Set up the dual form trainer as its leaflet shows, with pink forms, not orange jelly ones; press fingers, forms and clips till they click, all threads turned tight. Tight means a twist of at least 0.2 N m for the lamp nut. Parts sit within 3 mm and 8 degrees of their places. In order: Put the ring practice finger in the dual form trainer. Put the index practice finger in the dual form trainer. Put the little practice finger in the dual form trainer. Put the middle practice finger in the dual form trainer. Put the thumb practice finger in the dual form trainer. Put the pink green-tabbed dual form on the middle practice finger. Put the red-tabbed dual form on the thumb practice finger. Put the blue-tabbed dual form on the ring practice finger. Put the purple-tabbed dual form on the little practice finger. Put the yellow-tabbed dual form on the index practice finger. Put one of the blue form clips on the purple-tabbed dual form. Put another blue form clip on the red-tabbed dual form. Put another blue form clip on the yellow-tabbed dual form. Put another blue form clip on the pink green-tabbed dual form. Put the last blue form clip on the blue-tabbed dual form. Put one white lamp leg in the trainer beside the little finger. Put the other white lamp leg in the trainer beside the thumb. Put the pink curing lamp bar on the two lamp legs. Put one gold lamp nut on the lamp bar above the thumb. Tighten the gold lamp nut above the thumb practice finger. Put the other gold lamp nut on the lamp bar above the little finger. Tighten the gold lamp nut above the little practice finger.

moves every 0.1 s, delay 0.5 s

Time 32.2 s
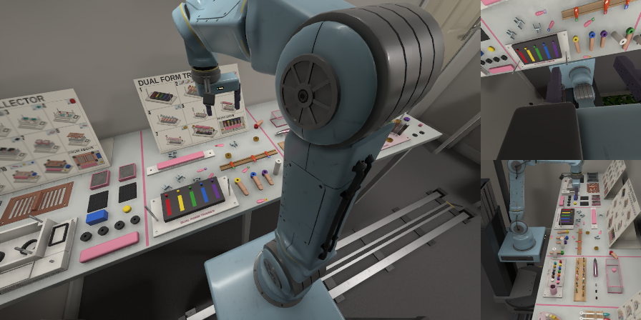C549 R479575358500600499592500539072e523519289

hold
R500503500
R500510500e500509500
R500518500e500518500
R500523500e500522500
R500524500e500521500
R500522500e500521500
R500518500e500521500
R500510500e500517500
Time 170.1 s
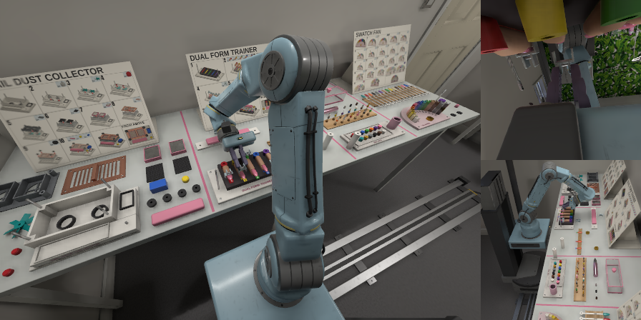C549 R499606335535541416592501538013e522533328

R500505499500500501500
R501506499501499501500
R501508498502499502500
R501509498
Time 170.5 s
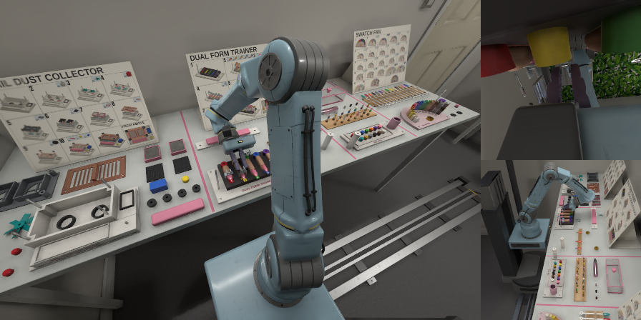C549 R499610335534542416592501538013e522534330

R502508498
hold
hold
R501504499500500501500
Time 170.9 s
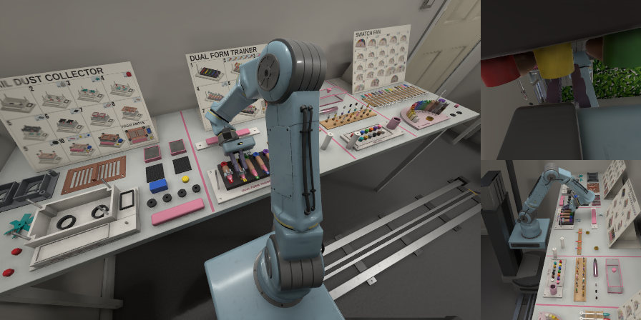C549 R499612335534542416592502539014e521535331

R501501500500500500500
R501499500500500500500
R501498500
R500498500499500500500
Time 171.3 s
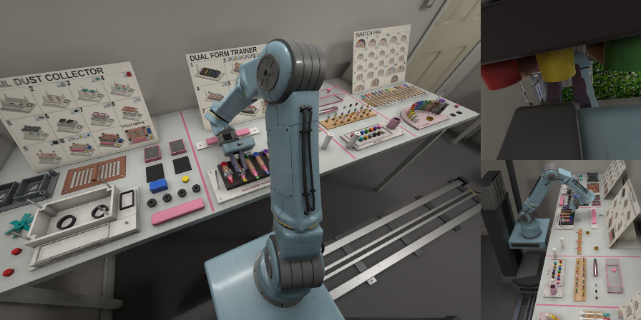C549 R499612335534543416592502539014e521535331

hold
hold
R500498500500500499510
R500498500500500499507
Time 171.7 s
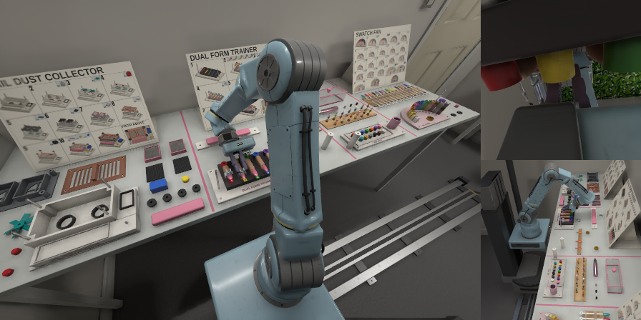C549 R499612335534542416592502539013e521535331

hold
hold
R501500501
R499496502
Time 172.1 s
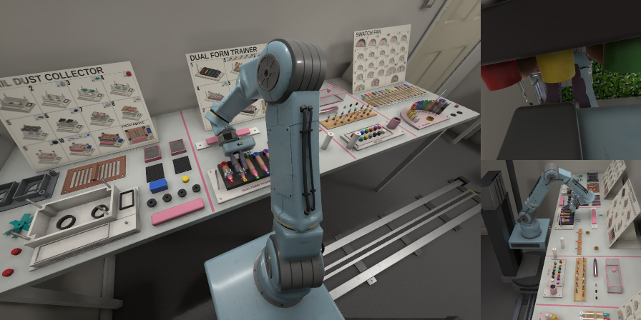C549 R499612335534542416592502539013e521535331

R496491505500501500507
R492486513503504501500
R488485521507508503500
R482489529515517504500
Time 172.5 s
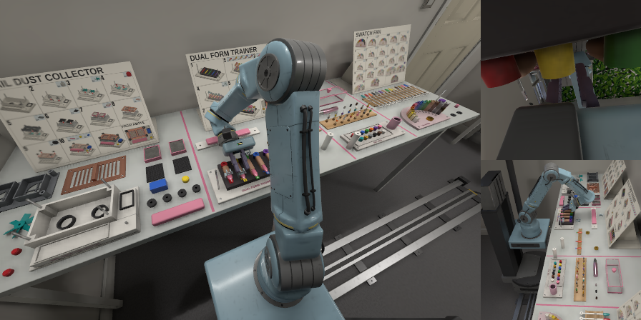C549 R499612335534542416592502539021e521535331

R476495536523526504500
R473499541528531503500
R473503543529533500500
R474505544530534496500
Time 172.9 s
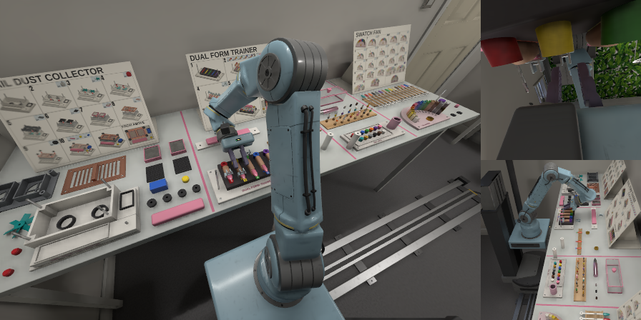C549 R497608338532543416593502536027e522534330

R476505544530534492500
R479505542528533489500
R482506539524531488500
R484507537522530485500
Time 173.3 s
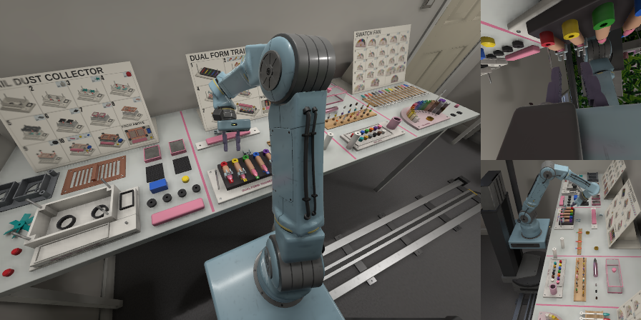C549 R488605353502569428600500503028e522531325

R485508536520529482500
R486510537519530480500
R487511537517531477500
R489513535514530476500
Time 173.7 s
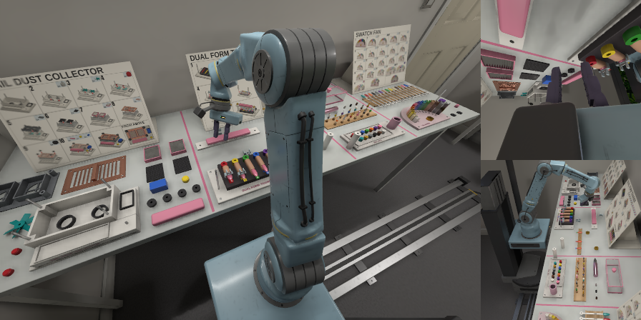C549 R478607371485594468589498455028e518528319

R492514530510526478500
R496514521507519483500
R499513513504512489500
R502509506502505495500
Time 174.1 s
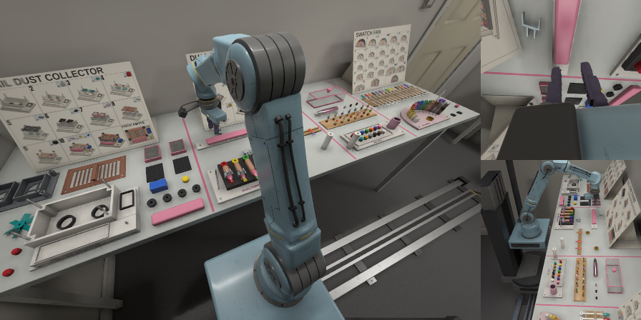C549 R471610388504600501560498420028e506531319

R502505502
R500502499500500500500
hold
hold
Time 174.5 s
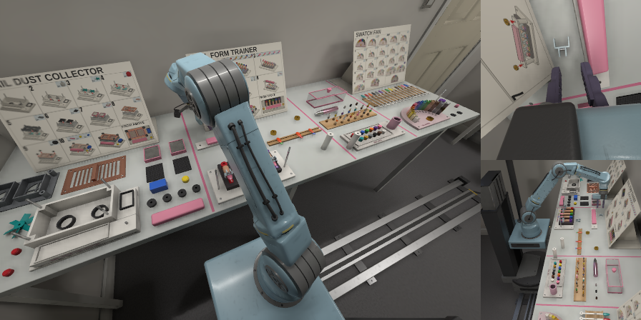C549 R468616400538592508525498403028e487544328

hold
hold
hold
R502504500
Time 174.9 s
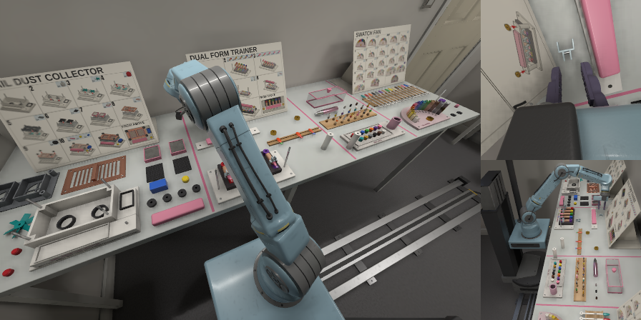C549 R468619402542590508520499402028e485546329

R504509500
R507515500
R509517500
R507514500500499500500
R504509500
R502504500
hold
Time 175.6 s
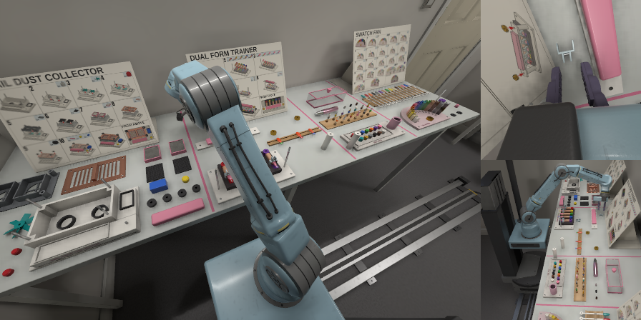C549 R469620402542590508521499402028e485547330

hold
R500500500500500500481
hold
hold
